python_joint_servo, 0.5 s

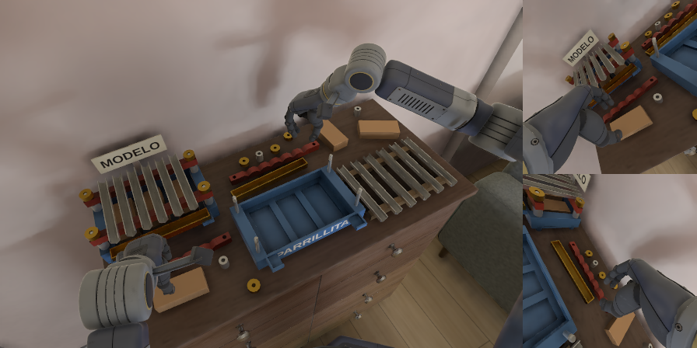R joints 39 59 -68 91 48 -74 15, 566 -133 1028, -1 -1 -100, 91 41 -1, 29, tips 15 25 124, 24 68 126, 6 69 125, -10 40 66, -21 39 60. L joints 87 52 -85 118 49 -75 13, 430 288 1011, -1 0 -100, -99 17 1, 52, tips 15 -14 124, 24 -81 126, 6 -82 125, -10 -40 65, -21 -39 59. Torso joints 667. Base. Camera 115 224 1588, 56 -28 -78, -53 -85 -7
right.servo_j([0.685, 1.029, -1.181, 1.595, 0.831, -1.298, 0.265])
right.gripper.move(0.029)
right.move_thumb(0.015, 0.025, 0.124)
right.move_index(0.024, 0.068, 0.126)
right.move_middle(0.006, 0.069, 0.125)
right.move_ring(-0.010, 0.040, 0.066)
right.move_little(-0.021, 0.039, 0.060)
left.servo_j([1.519, 0.914, -1.475, 2.067, 0.862, -1.309, 0.231])
left.gripper.move(0.052)
left.move_thumb(0.015, -0.014, 0.124)
left.move_index(0.024, -0.081, 0.126)
left.move_middle(0.006, -0.082, 0.125)
left.move_ring(-0.010, -0.040, 0.065)
left.move_little(-0.021, -0.039, 0.059)
torso.move(0.667)
base.move(0.000, 0.000, 0.000)

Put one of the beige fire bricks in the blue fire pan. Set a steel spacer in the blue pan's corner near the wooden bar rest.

right.servo_j([0.489, 1.069, -1.162, 1.253, 0.996, -1.107, -0.066])
right.gripper.move(0.023)
right.move_thumb(0.015, 0.027, 0.124)
right.move_index(0.024, 0.067, 0.126)
right.move_middle(0.006, 0.066, 0.125)
right.move_ring(-0.010, 0.041, 0.066)
right.move_little(-0.021, 0.040, 0.060)
left.servo_j([1.576, 0.857, -1.579, 2.034, 0.791, -1.229, 0.195])
left.gripper.move(0.056)
left.move_thumb(0.015, -0.011, 0.124)
left.move_index(0.024, -0.082, 0.126)
left.move_middle(0.007, -0.083, 0.125)
left.move_ring(-0.010, -0.040, 0.066)
